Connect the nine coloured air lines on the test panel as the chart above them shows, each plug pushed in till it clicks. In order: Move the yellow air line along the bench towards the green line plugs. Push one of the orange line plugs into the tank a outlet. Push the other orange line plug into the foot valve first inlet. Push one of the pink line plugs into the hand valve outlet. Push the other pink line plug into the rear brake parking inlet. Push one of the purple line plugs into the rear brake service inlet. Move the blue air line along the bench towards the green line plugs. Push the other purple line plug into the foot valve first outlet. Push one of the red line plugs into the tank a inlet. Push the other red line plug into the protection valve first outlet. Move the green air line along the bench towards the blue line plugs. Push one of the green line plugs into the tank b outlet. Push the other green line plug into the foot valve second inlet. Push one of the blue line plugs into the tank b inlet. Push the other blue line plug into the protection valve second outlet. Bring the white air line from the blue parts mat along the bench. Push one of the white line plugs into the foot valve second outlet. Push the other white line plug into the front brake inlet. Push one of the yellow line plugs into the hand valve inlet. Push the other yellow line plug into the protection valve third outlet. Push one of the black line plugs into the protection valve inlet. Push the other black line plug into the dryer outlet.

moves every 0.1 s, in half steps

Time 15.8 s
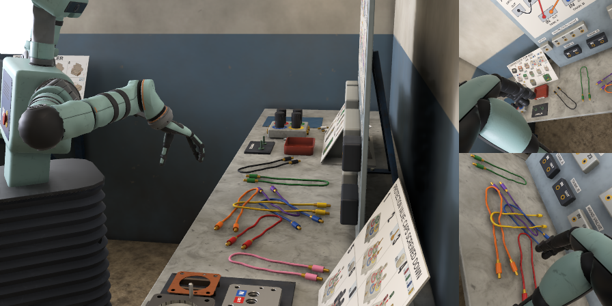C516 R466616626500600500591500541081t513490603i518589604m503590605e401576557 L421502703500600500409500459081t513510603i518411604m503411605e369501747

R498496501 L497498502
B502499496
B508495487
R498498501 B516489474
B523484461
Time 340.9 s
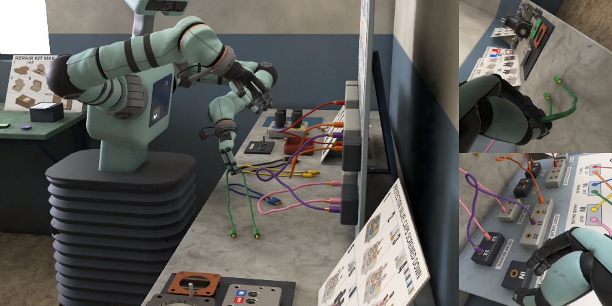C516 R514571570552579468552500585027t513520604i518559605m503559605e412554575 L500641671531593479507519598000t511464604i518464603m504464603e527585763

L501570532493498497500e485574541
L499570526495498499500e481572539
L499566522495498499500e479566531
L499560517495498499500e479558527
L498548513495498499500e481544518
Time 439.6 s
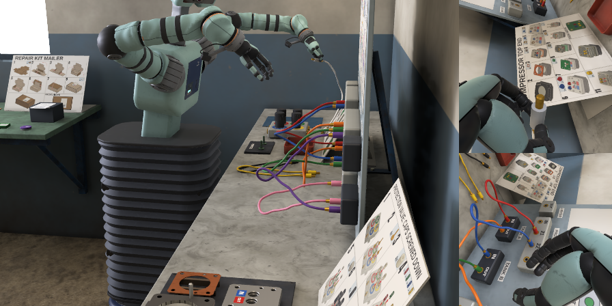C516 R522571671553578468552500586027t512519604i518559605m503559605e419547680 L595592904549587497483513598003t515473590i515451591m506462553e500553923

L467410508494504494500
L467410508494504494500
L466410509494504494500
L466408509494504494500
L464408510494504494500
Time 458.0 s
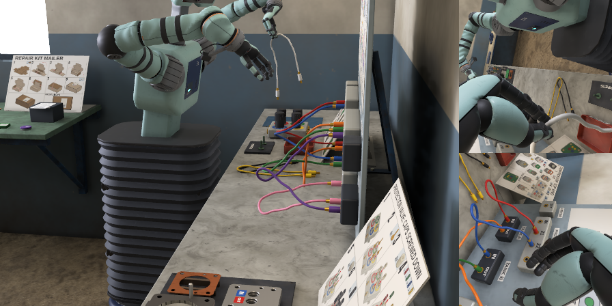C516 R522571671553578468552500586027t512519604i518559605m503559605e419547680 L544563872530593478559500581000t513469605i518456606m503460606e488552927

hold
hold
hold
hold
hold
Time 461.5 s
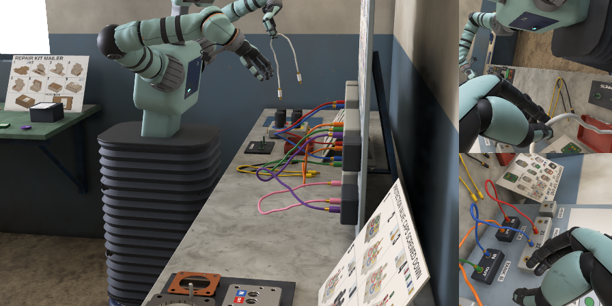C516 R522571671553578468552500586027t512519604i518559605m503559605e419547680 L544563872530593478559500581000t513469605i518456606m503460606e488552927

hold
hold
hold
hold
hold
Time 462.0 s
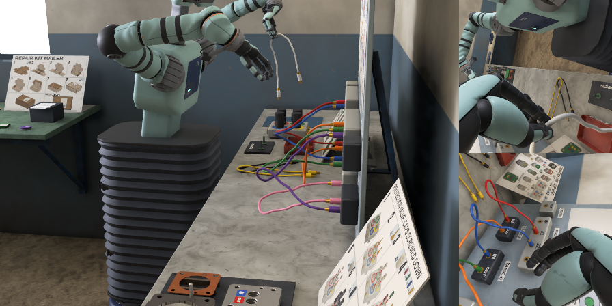C516 R522571671553578468552500586027t512519604i518559605m503559605e419547680 L544563872530593478559500581000t513469605i518456606m503460606e488552927

hold
hold
hold
hold
hold
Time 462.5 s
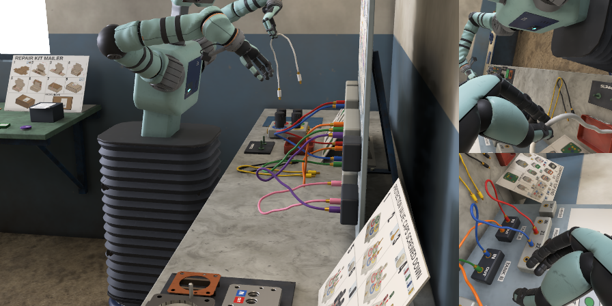C516 R522571671553578468552500586027t512519604i518559605m503559605e419547680 L544563872530593478559500581000t513469605i518456606m503460606e488552927

hold
hold
hold
hold
hold
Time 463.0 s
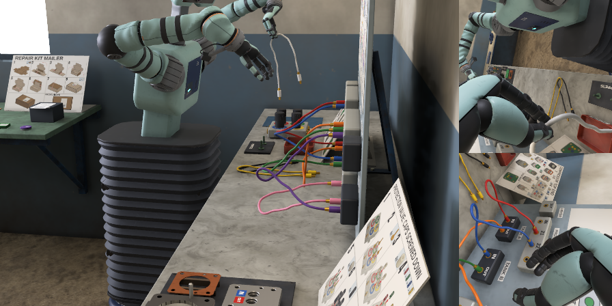C516 R522571671553578468552500586027t512519604i518559605m503559605e419547680 L544563872530593478559500581000t513469605i518456606m503460606e488552927

hold
hold
hold
hold
hold
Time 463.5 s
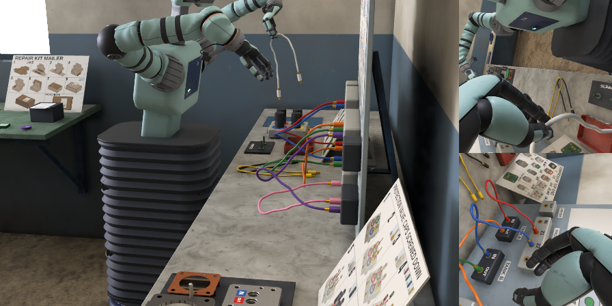C516 R522571671553578468552500586027t512519604i518559605m503559605e419547680 L544563872530593478559500581000t513469605i518456606m503460606e488552927

hold
hold
hold
hold
hold
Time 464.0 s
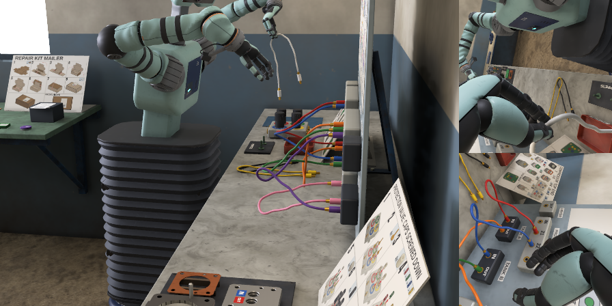C516 R522571671553578468552500586027t512519604i518559605m503559605e419547680 L544563872530593478559500581000t513469605i518456606m503460606e488552927

hold
hold
hold
hold
hold
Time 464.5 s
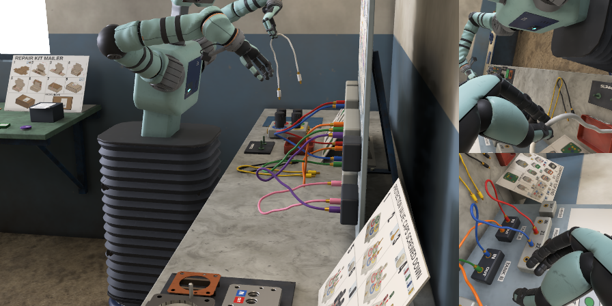C516 R522571671553578468552500586027t512519604i518559605m503559605e419547680 L544563872530593478559500581000t513469605i518456606m503460606e488552927

hold
hold
L495496499500508500500
L491496496500514500500
L487498494500520500500
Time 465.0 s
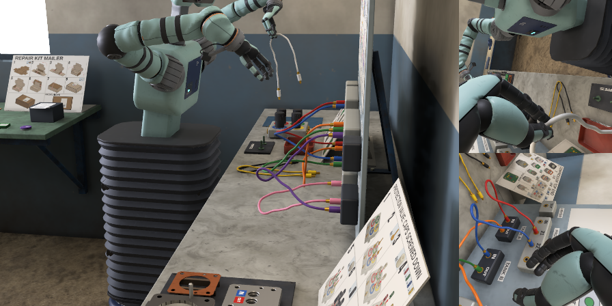C516 R522571671553578468552500586027t512519604i518559605m503559605e419547680 L544563872529593477562500579000t513469605i518456606m503460606e489551926

L485498490500524500500
L485498490501526502500
L485498490501526502500
L485498490501526502500
L483498491501526502500
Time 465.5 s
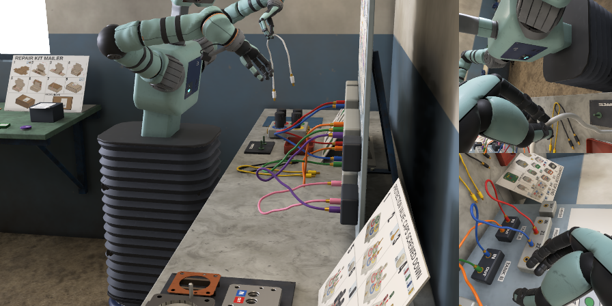C516 R522571671553578468552500586027t512519604i518559605m503559605e419547680 L540563869522593472578500562000t513469605i518456606m503460606e494550925

L483496491502526499500
L483496491502526499500
L485498490501526502500
L486498492501524502500
L489498493501520502500
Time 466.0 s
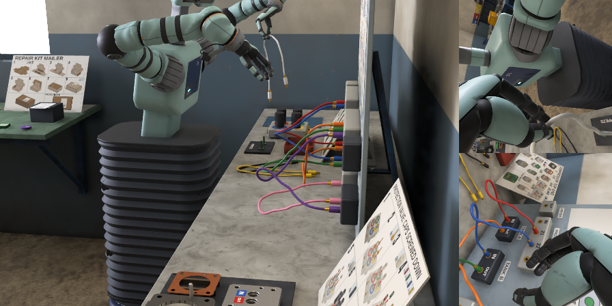C516 R522571671553578468552500586027t512519604i518559605m503559605e419547680 L536563866514594469591500541000t513469605i518456606m503460606e498550923

L490498494500514500500
hold
L496496500500502500500
hold
hold
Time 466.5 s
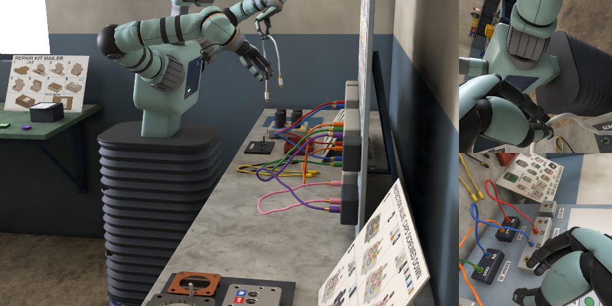C516 R522571671553578468552500586027t512519604i518559605m503559605e419547680 L535563865511594468595500532000t513469605i518456606m503460606e499549922

hold
hold
hold
hold
B500496500
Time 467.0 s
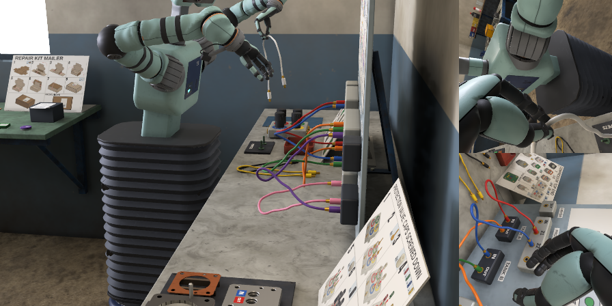C516 R522571671553578468552500586027t512519604i518559605m503559605e419547680 L535563865511594468595500533000t513469605i518456606m503460606e499549922

B500489500
B500481500
L497494490 B501474500
B501468500
B501461500
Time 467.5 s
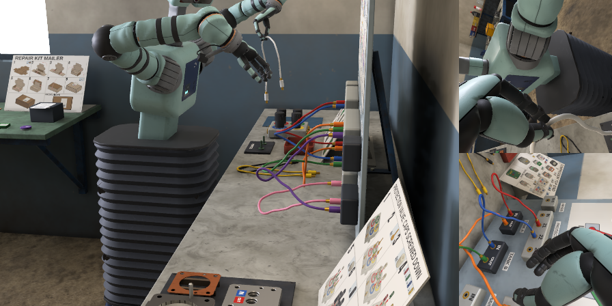C516 R520571662553578468552500586027t512519604i518559605m503559605e417547668 L533563856511594468595500533000t513469605i518456606m503460606e498549911

B501455500
B501450499
B501445499
B501440500
B501437500
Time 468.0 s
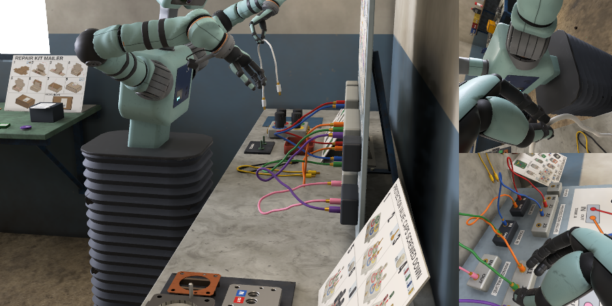C516 R514571632553578468552500586027t512519604i518559605m503559605e411547640 L527564826511594468595500533000t513469605i518456606m503460606e492549883

B501434500
B501431500
B501430499
B501430499
B501430500
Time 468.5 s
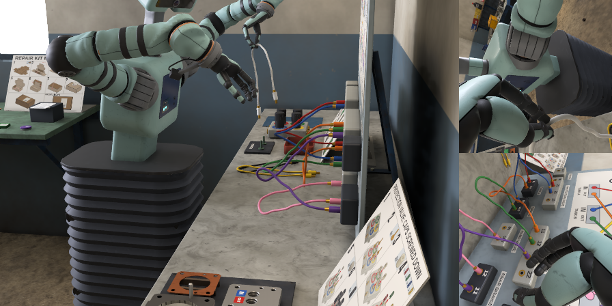C516 R506571594553579468552500586027t512519604i518559605m503559605e403547603 L520563788511594468595500532000t513469605i518456606m503460606e485549845

B501431500
B501433499
B501435499
B501438500
B502442500
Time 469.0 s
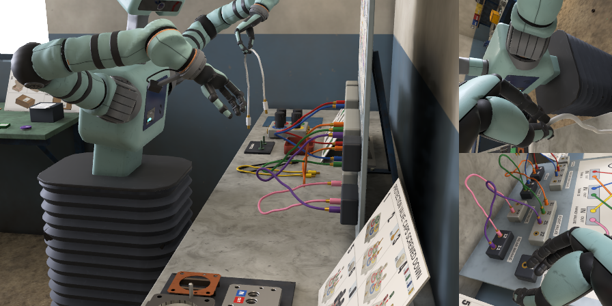C516 R499571557553579468552500585027t512519604i518559605m503559605e396547567 L512563751511594468595500532000t513469605i518456606m503460606e477549809

B501447500
B501452500
B501458500
B501464500
B500470500
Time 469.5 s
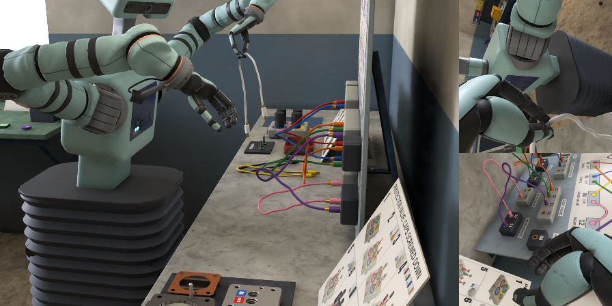C516 R494571534553579468552500585027t512519604i518559605m503559605e391547542 L508563728511594468595500532000t513469605i518456606m503460606e472549784

B500477499
B500485499
B500492500
hold
hold
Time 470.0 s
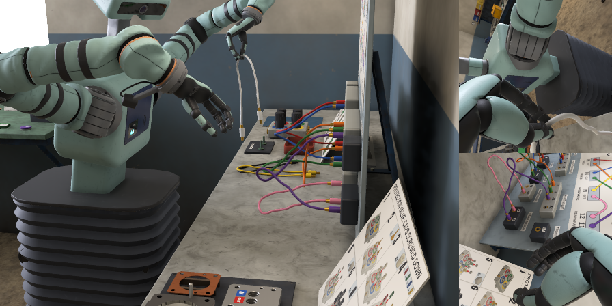C516 R492571525553579468552500585027t512519604i518559605m503559605e389547534 L506563719511594468595500532000t513469605i518456606m503460606e471549777

hold
hold
hold
hold
hold
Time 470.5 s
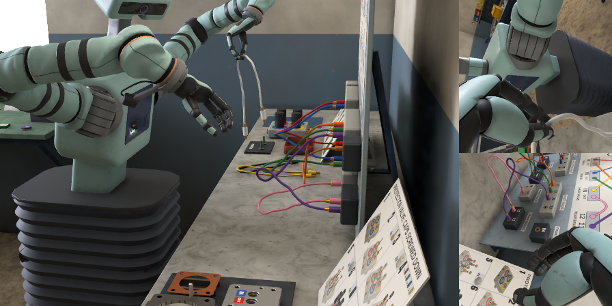C516 R492571525553578468552500585027t512519604i518559605m503559605e389547534 L506563719511594468595500532000t513469605i518456606m503460606e471549777

hold
hold
hold
hold
hold
